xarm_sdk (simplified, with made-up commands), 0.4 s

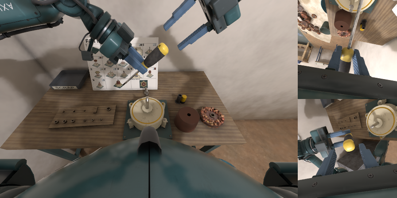R 401 -66 392, 1 72 -69, -2 -69 -72, 54. L 399 21 304, 0 -67 -75, 100 0 1, 26. Base. Head 0 50. Camera 105 2 492, 64 0 -76, 0 -100 0
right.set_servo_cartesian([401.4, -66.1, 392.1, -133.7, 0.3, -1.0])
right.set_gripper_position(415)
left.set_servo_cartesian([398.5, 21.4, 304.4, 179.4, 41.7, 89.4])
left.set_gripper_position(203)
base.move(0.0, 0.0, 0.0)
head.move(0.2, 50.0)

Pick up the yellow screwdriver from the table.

right.set_servo_cartesian([402.4, -67.9, 391.7, -133.6, 0.3, -1.0])
left.set_servo_cartesian([399.4, 19.8, 304.2, 179.6, 41.5, 89.5])
left.set_gripper_position(1)
base.move(-2.1, 1.0, 0.5)
